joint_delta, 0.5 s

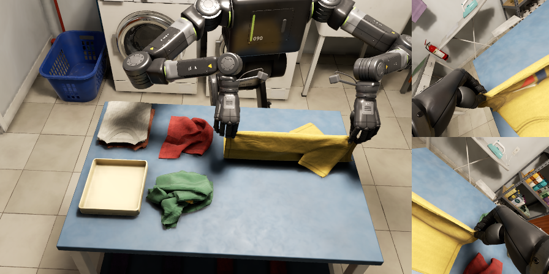R joints 68 54 -62 130 46 -98 76, 434 -211 147, 0 0 -100, 98 -21 0, 0, tips 16 40 125, 22 53 126, 4 48 124, -12 47 122, -28 49 109. L joints 72 46 -64 110 53 -79 46, 516 169 148, 0 0 -100, -98 21 0, 0, tips 15 -40 125, 22 -52 126, 3 -49 126, -12 -47 122, -27 -49 109. Torso joints 287. Base. Camera 1259 -447 1034, -67 13 -73, 17 99 2

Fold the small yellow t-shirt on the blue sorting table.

R552501521582577418557500t507547470i496470484m500489493r500500500l500500500 L531552521595552448536500t507454471i495530484m503515491r500499500l500499500 T498
